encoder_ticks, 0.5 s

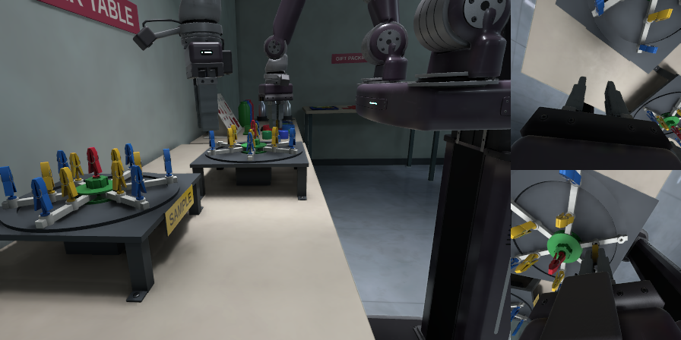R joints 3 9 38 110 1 22 57, 366 -206 172, 1 0 -100, -88 -48 -1, 11. L joints 6 5 62 58 0 56 -164, 474 233 233, -1 0 -100, 37 -93 0, 36. Torso joints 729. Base. Camera 347 750 291, 9 -96 -27, -100 -8 -3
2088,2148,2483,3299,2058,2301,2697,11,2118,2103,2749,2706,2049,2686,178,36,729,0,0,2048

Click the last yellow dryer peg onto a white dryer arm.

2089,2151,2485,3297,2059,2297,2695,0,2118,2103,2750,2706,2049,2686,178,36,729,0,0,2048
